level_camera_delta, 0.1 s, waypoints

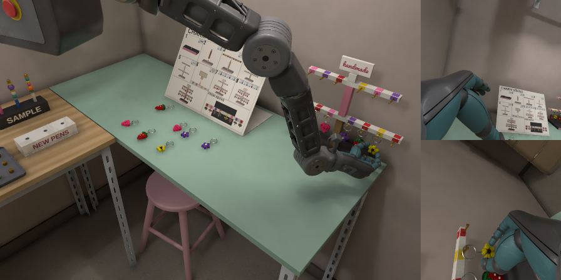R 478 630 765, 68 -1 73, 65 47 -60, 16, tips 15 26 124, 14 69 125, 7 45 63, -11 43 56. L -542 396 1118, 83 52 -21, -45 38 -81, 96, tips 15 12 123, 21 -106 124, 4 -106 125, -13 -107 122. Base. Camera 724, 0 61 79, 100 0 0

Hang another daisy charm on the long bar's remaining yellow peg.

R500499500501500501507t500496500i500504500m500500501r500500501 L500501500501499501500 B501500500
